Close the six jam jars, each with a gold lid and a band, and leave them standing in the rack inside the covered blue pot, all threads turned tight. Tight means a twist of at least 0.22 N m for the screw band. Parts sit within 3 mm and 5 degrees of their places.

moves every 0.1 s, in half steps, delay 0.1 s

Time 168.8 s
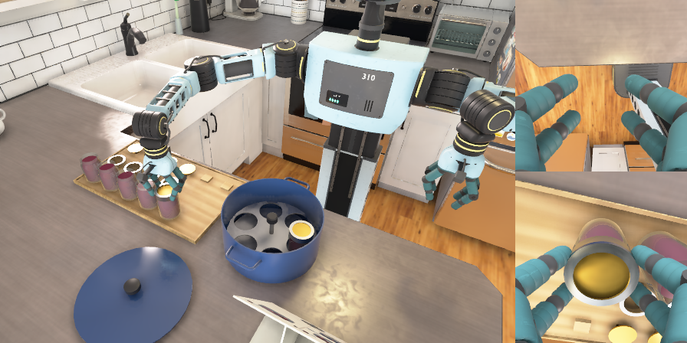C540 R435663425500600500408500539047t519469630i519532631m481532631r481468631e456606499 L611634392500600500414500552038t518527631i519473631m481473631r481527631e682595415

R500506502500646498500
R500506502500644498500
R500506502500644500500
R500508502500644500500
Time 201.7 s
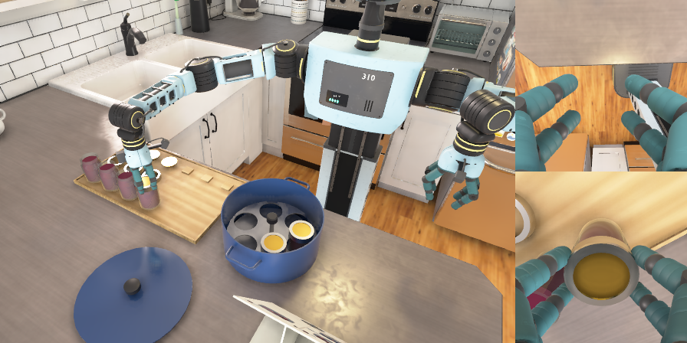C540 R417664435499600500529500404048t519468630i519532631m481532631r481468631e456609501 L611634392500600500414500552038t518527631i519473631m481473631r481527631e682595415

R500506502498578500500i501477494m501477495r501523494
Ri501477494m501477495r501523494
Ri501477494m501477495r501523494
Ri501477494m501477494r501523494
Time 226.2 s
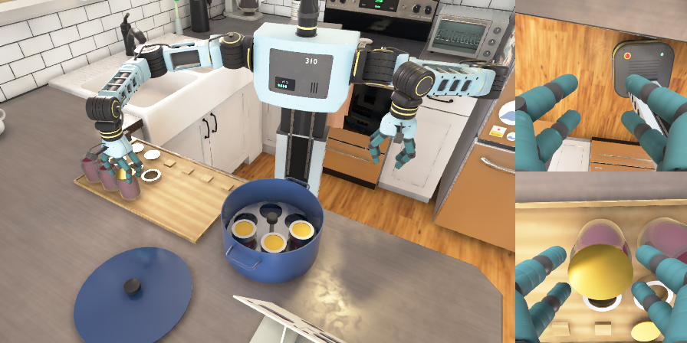C540 R398664445500600500414500550057t519464631i519537631m481536631r481464631e412605521 L588634428500600500406500534038t518527631i519473631m481473631r481527631e654595464

R503472506
R514464524
R525468547
R539480573
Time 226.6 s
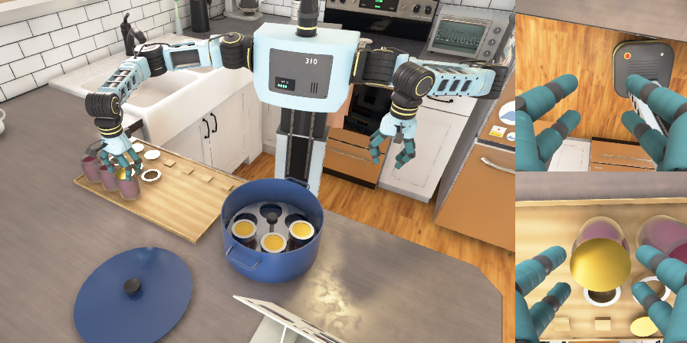C540 R399660446500600500414500550057t519463631i519537631m481536631r481463631e412604522 L588634427500600500406500534038t518527631i519473631m481473631r481527631e654595464

R550498590
R550524588
R542546575
R530554552
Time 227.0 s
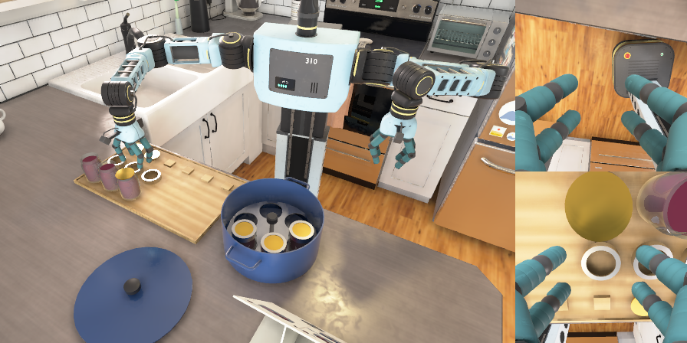C540 R407660460499600499414500550057t519463631i519537631m481536631r481463631e412601538 L589634428500600500406500534038t518527631i519473631m481473631r481527631e654595464

R519548533
R511532519
hold
hold
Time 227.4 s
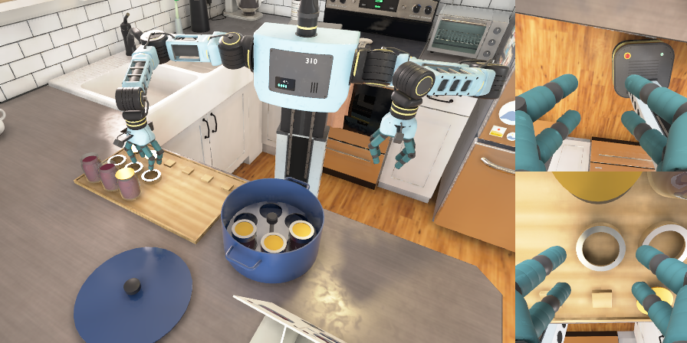C540 R410667465500600500414500550057t519463631i519537631m481537631r481463631e412601541 L588634428500600500406500534038t518527631i519473631m481473631r481527631e654594464

hold
hold
hold
R500516502
R500536502
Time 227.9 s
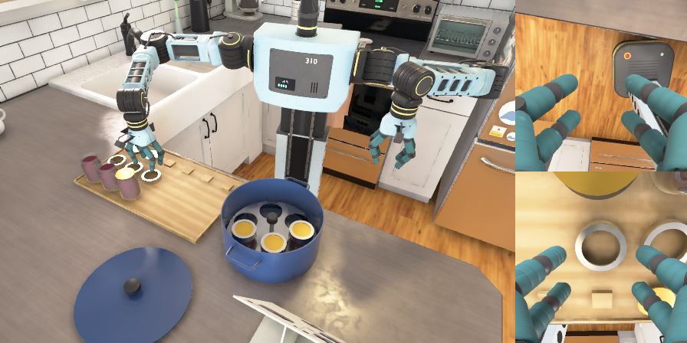C540 R410668465500600500414500550057t519463631i519537631m481537631r481463631e412601541 L588634428500600500406500534038t518527631i519473631m481473631r481527631e654594464

R500558502
R502568502
R502564502500500500500
R502552502
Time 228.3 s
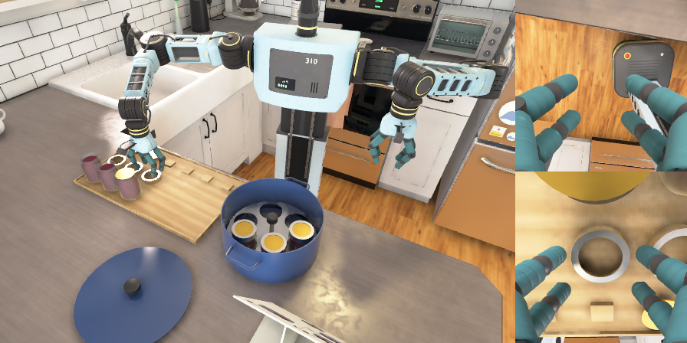C540 R410676465500600500414500550057t519463631i519537631m481537631r481463631e412602540 L588634428500600500406500534038t518527631i519473631m481473631r481527631e654594464

R500532502
R502516502
hold
Rt500505500i500495500m500495500r500505500
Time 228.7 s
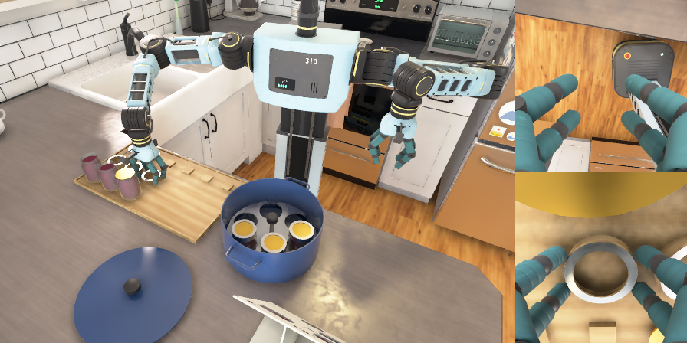C540 R410683465500600500414500550057t519463631i519537631m481537631r481463631e412604538 L588634428500600500406500534038t518527631i519473631m481473631r481527631e654595464

hold
R500498502t500505500i500495500m500495500r500505500
Rt500501500i500498500m500498500r500501500
Rt500506499i500489498m500489498r500510498
Rt500512498i500480496m500480496r500519496
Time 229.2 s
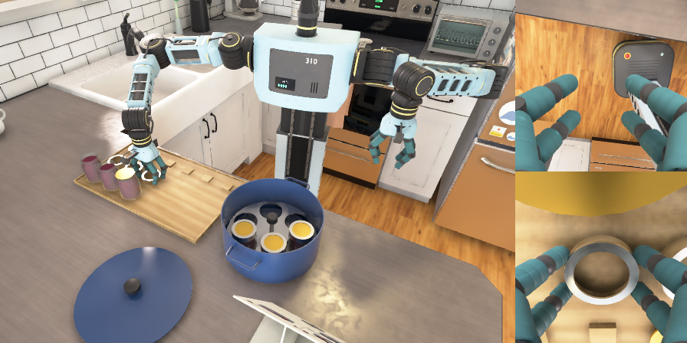C540 R410683465500600500414500550050t519467631i519533631m481533631r481467631e412604538 L588634428500600500406500534038t518527631i519473631m481473631r481527631e654595464

Rt500516497i500475494m500475494r500525494
Rm500477494
Rr500523494
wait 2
R500482502
R500462502500498500500
R500434500500492500500
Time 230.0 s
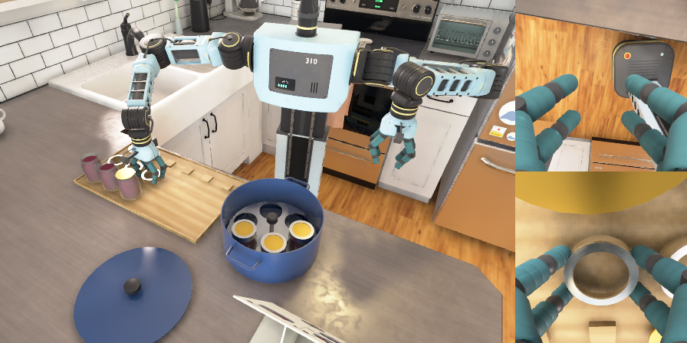C540 R410680465500600500414500550048t519468631i519532631m481532631r481468631e412603539 L588634428500600500406500534038t518527631i519473631m481473631r481527631e654594464

R500414500500478500500
R497402496500446500500
R497402494500414500500
R491416483500390500500
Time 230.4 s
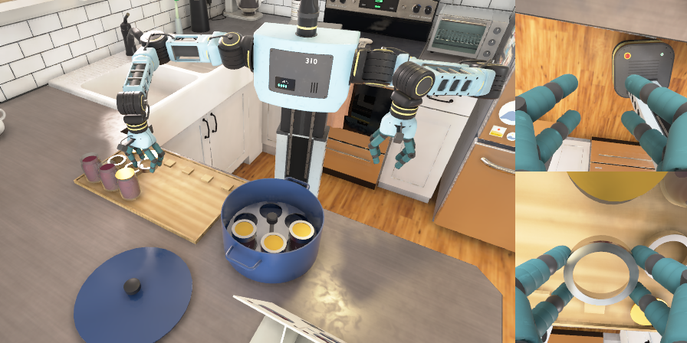C540 R409666465500600500404500528048t519468631i519532631m481532631r481468631e412601541 L589634428500600500406500534038t518527631i519473631m481473631r481527631e654594464

R483432468500380500500
R472456450502378500500
R464474433500378500500e493512426
R460490425500382500500e496508418
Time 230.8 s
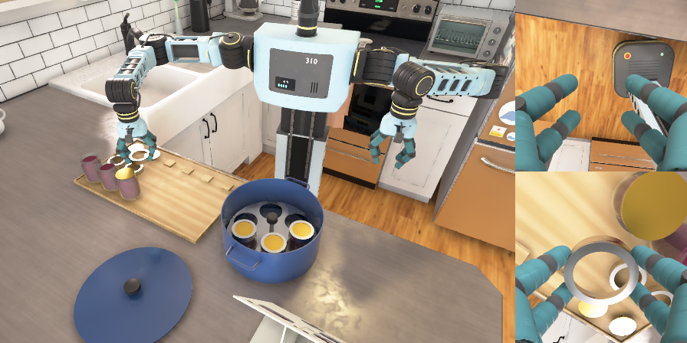C540 R405657458501600500408501461048t519468631i519532631m481532631r481468631e411602534 L589634428500600500406500534038t518527631i519473631m481473631r481527631e654594464

R460496425498388502500e502510417
R467500440498408502500e502506433
R477502457498430502500e505508451
R487502478498458502500
